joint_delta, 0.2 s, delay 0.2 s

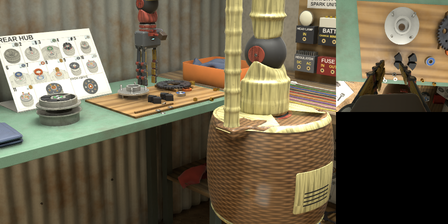R joints -17 -1 32 103 1 46 4, 486 143 945, 0 1 -100, 20 -98 -1, 47. Torso joints 153. Base. Camera -975 1071 1306, 79 -55 -27, -57 -82 -1

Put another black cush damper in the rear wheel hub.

R527519526508492451534500 B500500500
